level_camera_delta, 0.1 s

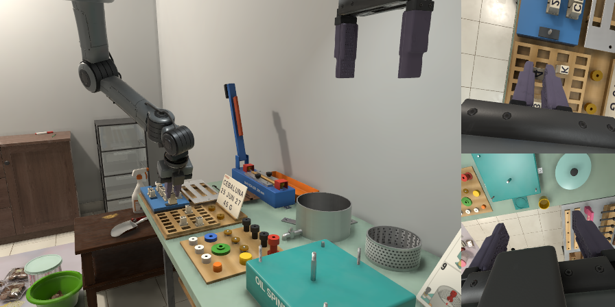R 190 -4 452, 0 100 0, 43 0 -90, 94. L -189 351 977, -21 87 45, 91 0 42, 16. Base. Camera 455, 0 23 97, 100 2 0

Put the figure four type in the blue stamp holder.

R500500500500500500500 L475501539500500500494 B500500500
